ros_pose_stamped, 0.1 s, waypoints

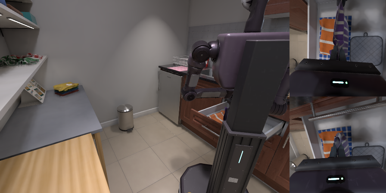R 461 -243 809, 28 1 -96, -76 -61 -23, 4. L 364 -125 814, 43 -20 -88, -76 -61 -23, 5. Base. Camera -796 366 1356, 90 19 -39, 20 -98 -2
right_pose: {position: {x: 0.4615, y: -0.2426, z: 0.8087}, orientation: {x: -0.889, y: 0.436, z: -0.125, w: 0.067}}
right_gripper: {position: 0.0041}
left_pose: {position: {x: 0.3638, y: -0.1249, z: 0.8138}, orientation: {x: -0.863, y: 0.443, z: -0.242, w: 0.009}}
left_gripper: {position: 0.0052}
base: {forward: 0.0000, left: 0.0000, turn_left: 0.000}

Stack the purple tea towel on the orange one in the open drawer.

right_pose: {position: {x: 0.4682, y: -0.2384, z: 0.7955}, orientation: {x: -0.889, y: 0.435, z: -0.126, w: 0.066}}
right_gripper: {position: 0.0000}
left_pose: {position: {x: 0.3703, y: -0.1201, z: 0.8001}, orientation: {x: -0.864, y: 0.442, z: -0.241, w: 0.009}}
left_gripper: {position: 0.0000}
base: {forward: 0.0001, left: -0.0004, turn_left: 0.000}
